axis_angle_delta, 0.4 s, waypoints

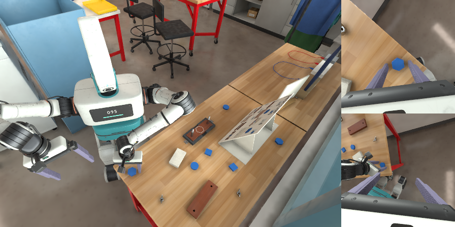R 420 -154 259, -3 26 -97, 19 -95 -26, 128. L 372 45 21, -1 0 -100, -22 -98 0, 71. Base. Camera 810 101 948, -63 20 -75, 25 97 4

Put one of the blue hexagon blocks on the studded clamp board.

right position: 0.0 0.0 0.0
left position: 0.0 0.0 -0.2; rotation: -0.49 -0.86 0.15 0.1; gripper: 3.1
base: 0.0 0.0 0.0
